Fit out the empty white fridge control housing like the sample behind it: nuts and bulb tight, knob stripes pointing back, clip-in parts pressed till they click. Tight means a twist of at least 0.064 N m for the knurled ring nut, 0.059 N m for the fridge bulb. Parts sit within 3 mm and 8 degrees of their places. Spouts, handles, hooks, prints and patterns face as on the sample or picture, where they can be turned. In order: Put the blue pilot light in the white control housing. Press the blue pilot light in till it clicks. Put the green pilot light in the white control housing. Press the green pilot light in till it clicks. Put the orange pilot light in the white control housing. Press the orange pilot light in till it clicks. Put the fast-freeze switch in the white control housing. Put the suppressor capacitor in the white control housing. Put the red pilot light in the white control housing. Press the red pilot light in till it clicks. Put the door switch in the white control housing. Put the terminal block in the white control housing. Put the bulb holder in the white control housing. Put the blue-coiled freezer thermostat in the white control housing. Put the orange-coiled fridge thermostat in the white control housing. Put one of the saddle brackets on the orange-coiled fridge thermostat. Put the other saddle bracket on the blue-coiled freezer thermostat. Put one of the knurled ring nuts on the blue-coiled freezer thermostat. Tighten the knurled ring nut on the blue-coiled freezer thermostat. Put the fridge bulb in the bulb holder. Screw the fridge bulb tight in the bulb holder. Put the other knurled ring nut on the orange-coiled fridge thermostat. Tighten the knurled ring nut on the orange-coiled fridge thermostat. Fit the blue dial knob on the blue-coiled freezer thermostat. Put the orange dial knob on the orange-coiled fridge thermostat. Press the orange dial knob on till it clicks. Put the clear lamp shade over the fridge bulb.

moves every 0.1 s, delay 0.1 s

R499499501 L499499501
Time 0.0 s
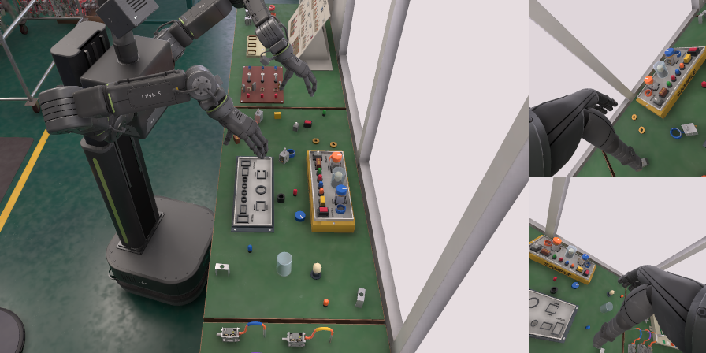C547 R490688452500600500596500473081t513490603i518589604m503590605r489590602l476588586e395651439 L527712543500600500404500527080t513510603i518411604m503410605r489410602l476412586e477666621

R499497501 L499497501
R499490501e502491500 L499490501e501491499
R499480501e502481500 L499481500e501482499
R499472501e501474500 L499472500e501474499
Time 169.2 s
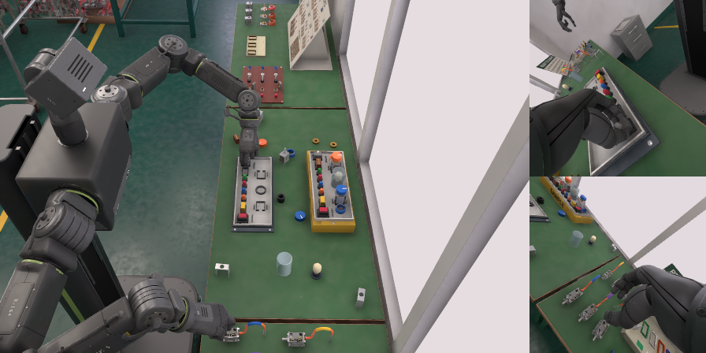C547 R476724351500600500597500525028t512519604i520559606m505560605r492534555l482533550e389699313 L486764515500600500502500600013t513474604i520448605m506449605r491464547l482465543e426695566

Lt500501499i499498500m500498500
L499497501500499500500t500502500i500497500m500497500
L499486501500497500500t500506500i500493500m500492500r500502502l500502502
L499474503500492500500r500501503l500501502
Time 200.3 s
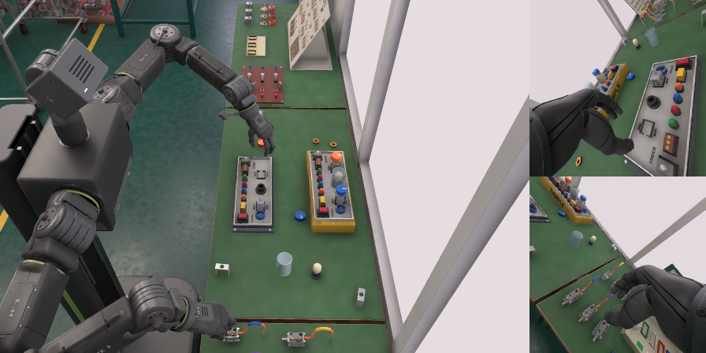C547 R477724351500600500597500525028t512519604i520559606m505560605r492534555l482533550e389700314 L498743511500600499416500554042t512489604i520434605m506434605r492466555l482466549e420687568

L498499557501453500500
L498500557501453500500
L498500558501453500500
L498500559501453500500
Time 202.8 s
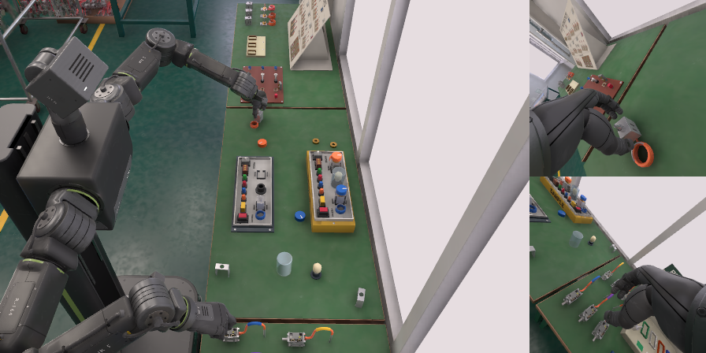C547 R477724352500600500597500525028t512519604i520559606m505560605r492534555l482533550e389699314 L496761576499600500459500409042t512489604i520434605m506434605r492466555l482467550e416691569

L499503500
hold
L499500500
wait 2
Lt500495500i500505500m500504500
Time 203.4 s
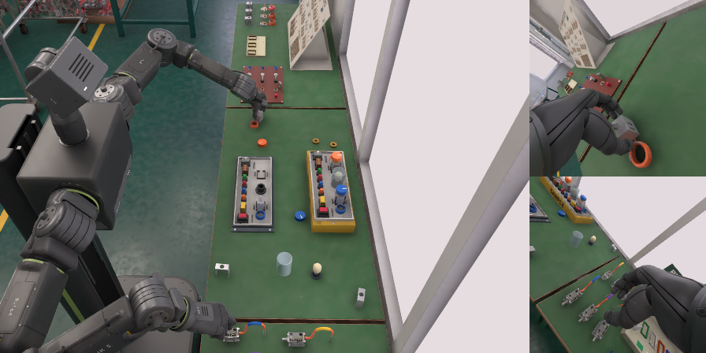C547 R477724351500600500597500525028t512519604i520559606m505560605r492534555l482533550e389699314 L496763576499600500459500409042t512489604i520434605m506434605r492466555l482467550e417692569

hold
Lt500495500i500505500m500504500
Lt500495500i500505500m500504500
Lt500496500i500505500m500504500
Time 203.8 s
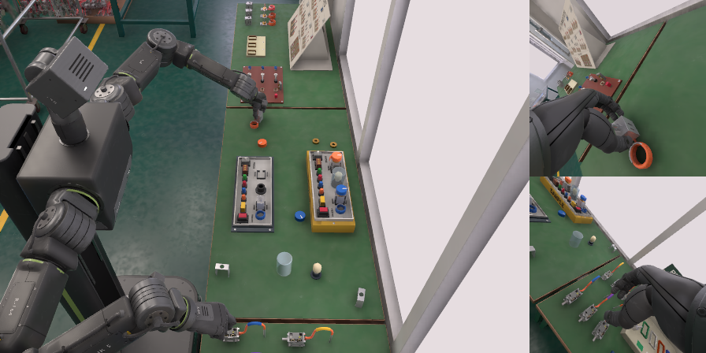C547 R477724351500600500597500525028t512519604i520559606m505560605r492534555l482533550e389699314 L496763576499600500459500409033t512484605i520439605m506437605r492466555l482467550e417692569

Lt500496500i500505500m500504500
Lt500501500i500506500m500499500
Li500506500
Lt500495499i499502499m499502499
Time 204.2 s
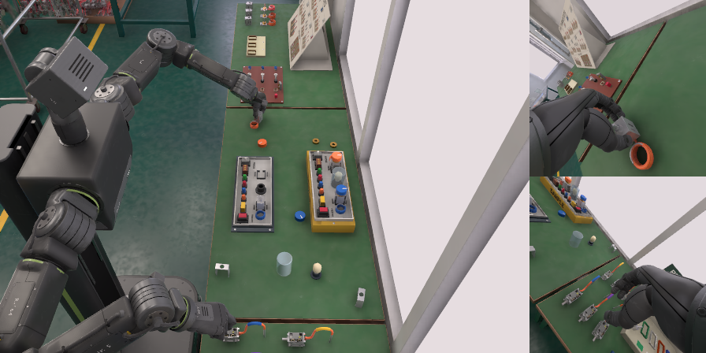C547 R477724351500600500597500525028t512519604i520559606m505560605r492534555l482533550e389699314 L496763576499600500459500409029t512483605i521444606m506439605r492466555l482467550e417692569

Lt501484497i499504498m499507498r500500498l501500498
Lt502476493i498507497m499511497
Lt503476493i498510497m500511497r500500497
L499497500i498511497l501500498
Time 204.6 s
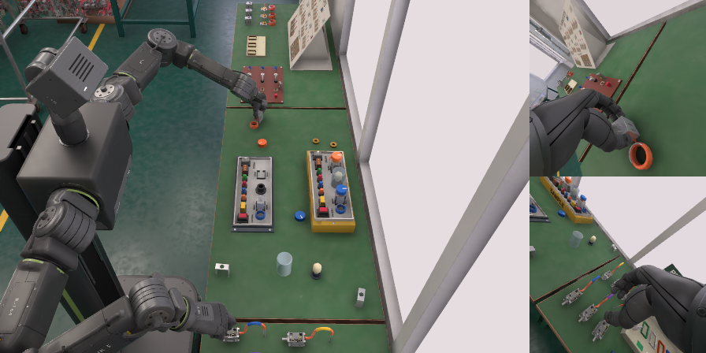C547 R477724351500600500597500525028t512519604i520559606m505560605r492534555l482533550e389699314 L496763576499600500459500409026t512480604i520444605m505440605r492466554l482467549e417692569

L499494500t502483495m500507498r500500498
L499488500t502487497i499510498m500505499r500500498l501500498
L499481500i499510497r500500498l500500498
L499481500r500500498l500500498
